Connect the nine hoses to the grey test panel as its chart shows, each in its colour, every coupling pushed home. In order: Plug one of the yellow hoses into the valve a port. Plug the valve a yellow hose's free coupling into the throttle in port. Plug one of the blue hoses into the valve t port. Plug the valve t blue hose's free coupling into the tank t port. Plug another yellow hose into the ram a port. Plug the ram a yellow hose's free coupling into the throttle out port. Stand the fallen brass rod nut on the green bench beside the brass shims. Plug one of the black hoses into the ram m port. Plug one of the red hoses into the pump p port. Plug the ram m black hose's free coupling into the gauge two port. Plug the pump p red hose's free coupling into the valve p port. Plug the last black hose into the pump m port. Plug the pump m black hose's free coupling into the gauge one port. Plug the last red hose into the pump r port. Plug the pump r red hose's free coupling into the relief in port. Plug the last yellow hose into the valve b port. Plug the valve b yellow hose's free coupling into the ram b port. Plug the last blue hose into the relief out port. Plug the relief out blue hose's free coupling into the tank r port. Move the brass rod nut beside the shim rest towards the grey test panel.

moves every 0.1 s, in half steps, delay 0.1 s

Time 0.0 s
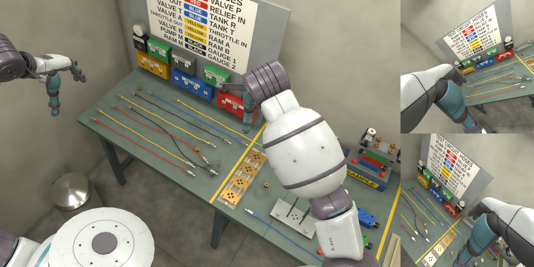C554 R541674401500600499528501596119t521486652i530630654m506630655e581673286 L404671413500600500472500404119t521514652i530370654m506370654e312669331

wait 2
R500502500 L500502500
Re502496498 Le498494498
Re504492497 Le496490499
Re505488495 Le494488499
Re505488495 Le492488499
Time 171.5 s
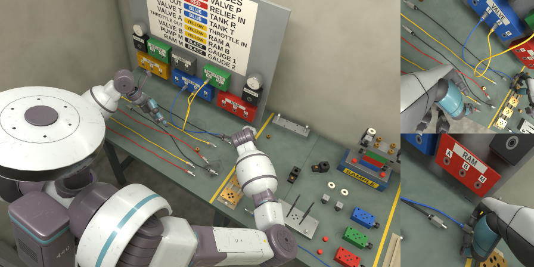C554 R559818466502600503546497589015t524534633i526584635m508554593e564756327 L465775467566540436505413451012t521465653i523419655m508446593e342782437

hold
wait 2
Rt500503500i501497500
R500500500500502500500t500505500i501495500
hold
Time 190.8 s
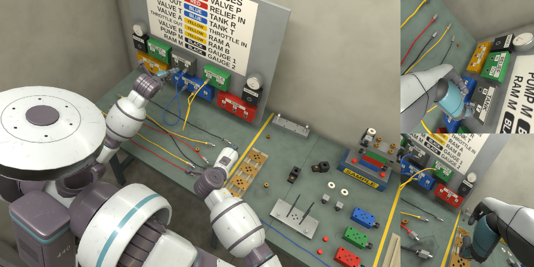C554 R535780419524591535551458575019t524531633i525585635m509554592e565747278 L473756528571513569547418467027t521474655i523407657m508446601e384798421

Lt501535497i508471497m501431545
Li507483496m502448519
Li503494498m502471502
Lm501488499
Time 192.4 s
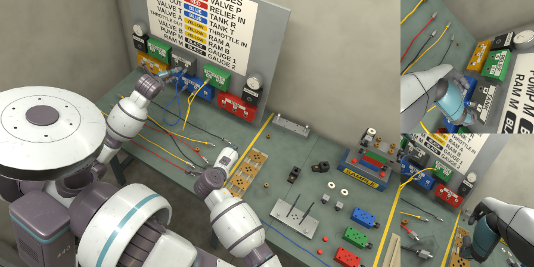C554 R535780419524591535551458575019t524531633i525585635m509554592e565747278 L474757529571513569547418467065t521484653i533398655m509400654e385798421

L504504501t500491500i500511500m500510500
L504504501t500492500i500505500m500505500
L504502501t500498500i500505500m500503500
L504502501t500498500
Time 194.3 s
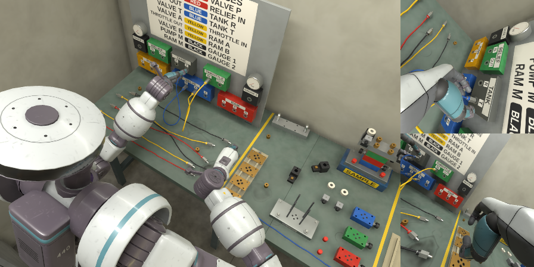C554 R535780419524591535551458575019t524531633i525585635m509554592e565747278 L482761531569517570555424464037t521471653i533413655m509413654e389796423

hold
hold
Lt500499500i500502500m500501500
Lt500496500i500505500m500504500
hold
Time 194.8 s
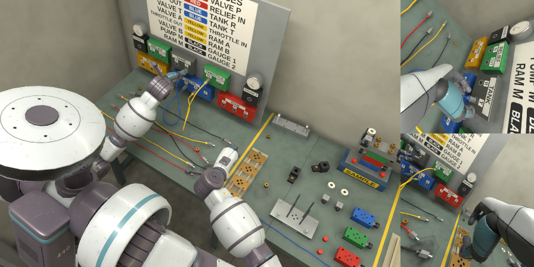C554 R535780419524591535551458575019t524531633i525585635m509554592e565747278 L482761531569517570555424464037t521471653i533414655m509414654e389796423

Lt500496500i500505500m500504500
Lt500497500i500505500m500504500
Lt500497500i500505500m500504500
Lt500497500i500505500m500504500
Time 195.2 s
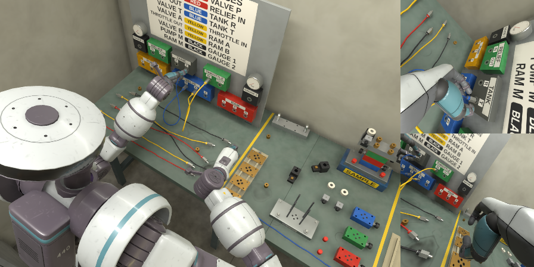C554 R535780419524591535551458575019t524531633i525585635m509554592e565747278 L482761531569517570555424465027t522466653i533420655m509419654e389796423

Lt500496500i500505500m500504500
Lt500496500i500505500m500504500
Lt500496500i500505500m500504500
Lt499496500i500506500m500505500
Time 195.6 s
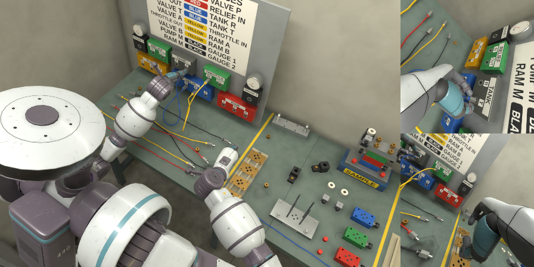C554 R535780419524591535551458575019t524531633i525585635m509554592e565747278 L482761531569517570555424465017t522462653i534426655m509424654e389796423

Lt499496500i500506500m500505500
Lt500496500i500506499m500505500
Lt500496500i500505499m500499500
Lt500496500
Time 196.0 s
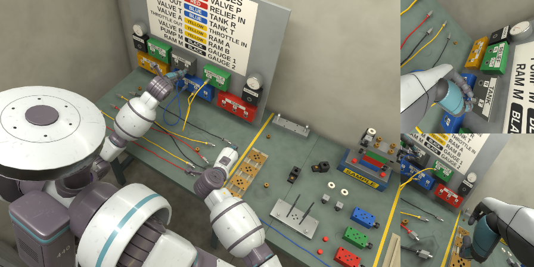C554 R534780419524591535551458575019t524531633i525585635m509554592e565747278 L482761531569517570555424465007t521458653i534432655m509429655e389796423

Lt500496500
Lt500496500
Lt500496500
Lt500496500
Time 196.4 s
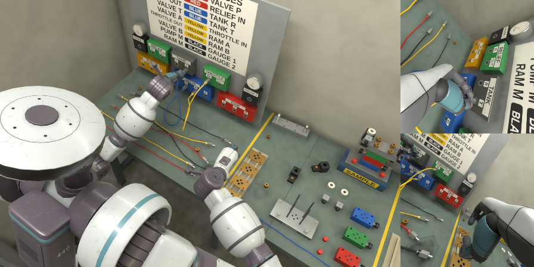C554 R534780419524591535551458575019t524531633i525585635m509554592e565747278 L482761531569517570555424465003t522453653i534434655m509427655e389796423

Lt501489496i498506498m500506498
Lt502478490i497512495m499512494
Lt504469485i496516493m499517492
Li496516493m499517492
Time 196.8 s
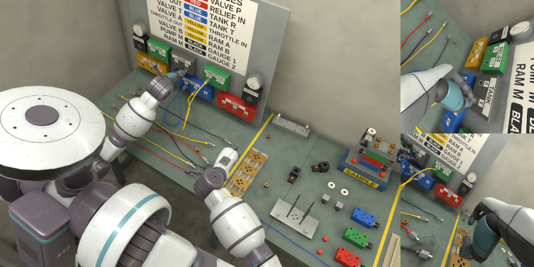C554 R535780419524591535551458575019t524531633i525585635m509554592e565747278 L482761531569517570555424465000t522448652i534436654m509427655e389796423

Lt502477490i496512495m499514494
L503500504t502481492i496509496m499512495
hold
L505502505t503477490i497511495m499513494
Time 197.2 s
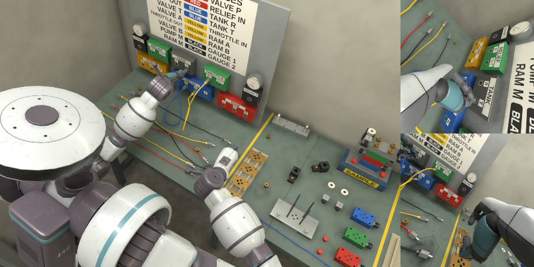C554 R534780419524591535551458575019t524531633i525585635m509554592e565747278 L482761532569517571555424465000t522448652i534437654m509428654e389796423

L507502507502500502500t503474488i497513494m499515493
L509502507508502511500t504471486i496515493m499516492
L509502509513502518500
L512502510516500522500e491490520
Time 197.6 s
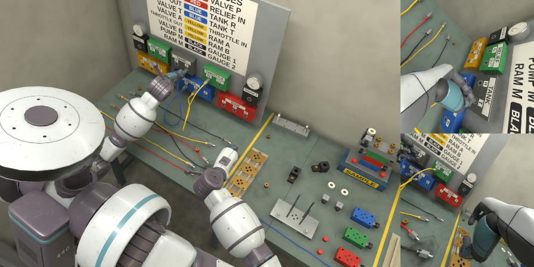C554 R534780418524591535551458575019t524531633i525585635m509554592e565747278 L482761532568518571557427463000t522447652i534438654m508428654e389795424

L514502510513500520500e493490519
L512502512503502504500e504494510
L510502515489502483500e516500497
L513504516484500474500e521502493
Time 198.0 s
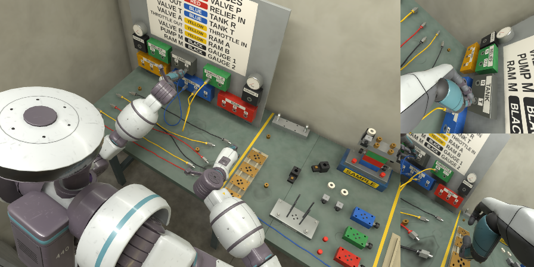C554 R534780418524591535551458575019t524531633i525585635m509554592e565747278 L482761532566520572565437458000t522447652i533437654m507429653e387794426

L513504516481500473500
L513502518481502473500
L515502518486502478500
L517502520499502496500
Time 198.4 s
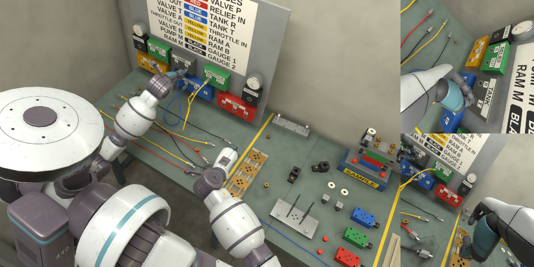C554 R534780418524591535551458575019t524531633i525585635m509554592e565747278 L482761532569517570553422466000t522447652i533437654m507429653e391795423

L521502519512500514500e499490520
L521502519518500525500e494486527
L522502521518500523500e496486525
L522504523505502505500
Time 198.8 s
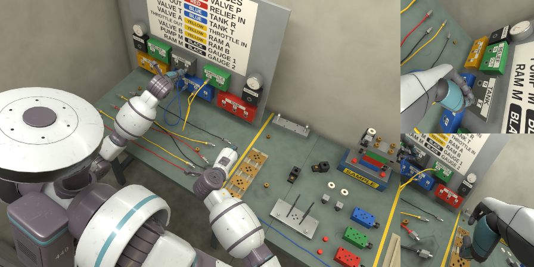C554 R534780418524591535551458575019t524531633i525585635m509554592e565747278 L482761533568518571556426464000t523447652i533437654m507429653e390795425

L520504523494502489500
L520504525494502487500
hold
L522504523500500498500
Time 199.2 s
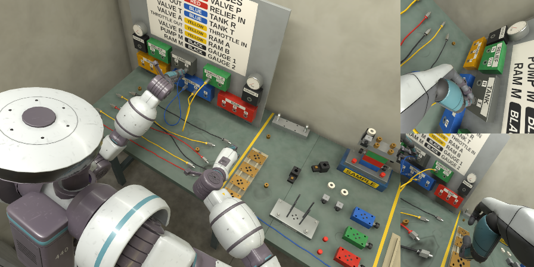C554 R534780418524591535551458575019t524531633i525585635m509554592e565747278 L482760533569517570556425464000t523447651i533437654m507429652e390795425

hold
hold
L522504523509502509500
L524504524517502520500
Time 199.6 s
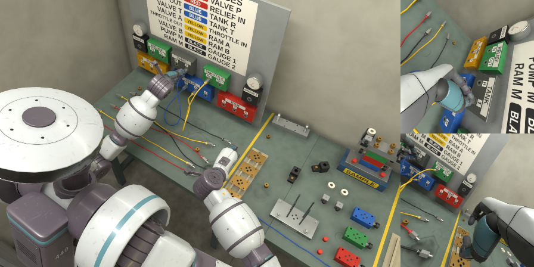C554 R534780418524591535551458575019t524531633i525585635m509554592e565747278 L482760533569518571556425465000t523447651i533437654m507429652e391795425

L526504524518500523500e498486527
L523504519513500518500
L522506521502500502500
L520506521492502485500
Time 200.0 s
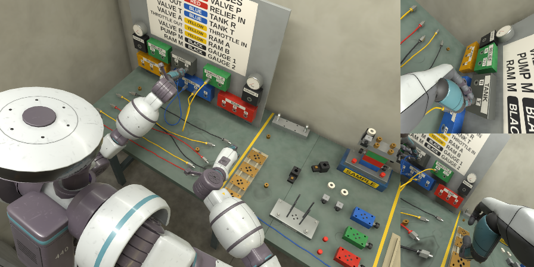C554 R534780418524591535551458575019t524531633i525585635m509554592e565747278 L483760534566520573566438458000t523447651i533437654m507429652e388793428

L520506523484502476500
L520506525483500472500e524500496
L520508525483500472500e524498498
L520508525486500478500e524498498
